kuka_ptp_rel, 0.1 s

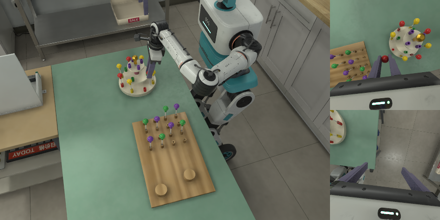R joints 112 79 -87 107 -78 112 -150, 370 -420 232, 0 0 -100, 0 -100 0, 128. L joints 97 32 -78 104 89 -98 64, 474 105 205, 21 -5 -98, -14 -99 2, 25. Torso joints 320. Base. Camera 676 1048 1148, -18 -59 -79, -96 29 0

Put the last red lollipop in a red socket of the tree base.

L: PTP_REL {A1 -1.13, A2 -2.39, A3 -0.61, A4 -1.65, A5 -1.43, A6 1.42, A7 -1.15}
L: GRIP(19.0)
